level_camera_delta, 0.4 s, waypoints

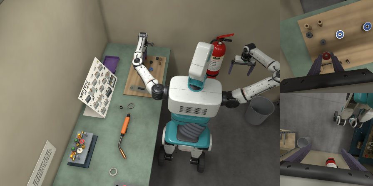R 660 1381 1119, 0 100 0, -98 0 18, 128. L -66 1528 1473, 0 100 0, -31 0 -95, 38. Base. Camera 1600, -6 82 57, 100 7 0

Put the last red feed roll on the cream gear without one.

R500500499 L500500500500500500490 B492500500
